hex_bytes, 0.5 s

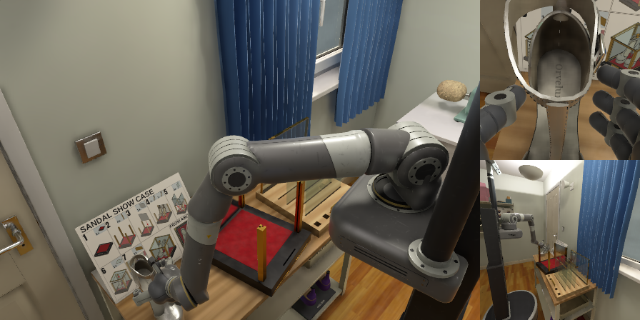R -326 981 728, -59 60 54, 67 -1 75, 75, tips 0 -50 176, 30 48 178, 0 48 178, -30 48 178. Base. Camera 1814, -2 57 82, 100 4 0

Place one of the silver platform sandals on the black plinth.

7D48028F380080080094780083D8068007C08028007BF8018007BE801800800800
